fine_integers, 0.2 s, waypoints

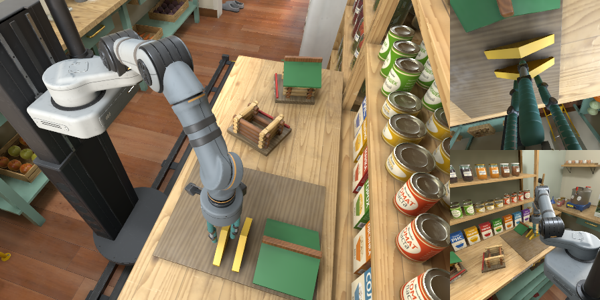R 556 -178 56, 0 0 -100, 51 -86 0, 45. Base. Camera 668 -496 814, -20 61 -76, 95 30 -1
55615,-17798,5614,-30260,-8331,33,4488,0,0,0

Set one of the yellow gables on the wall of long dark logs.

55622,-17793,5628,-30299,-8262,1,2288,3,35,1
